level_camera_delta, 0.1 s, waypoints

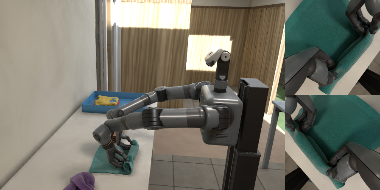R -47 761 1359, 87 47 -14, -49 85 -20, 3, tips 17 33 124, 24 53 124, 6 54 124, -13 48 121. L -67 761 1193, 87 47 -12, 41 -85 -34, 6, tips 18 -39 122, 25 -60 124, 6 -63 125, -13 -56 121. Base. Camera 1605, 1 30 95, 100 -3 0

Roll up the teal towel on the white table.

R498490500503500516497t505536483i498482491m500490495r500500500 L498492500502500516494t503472486i498517493m500512495r500499500 B500500500
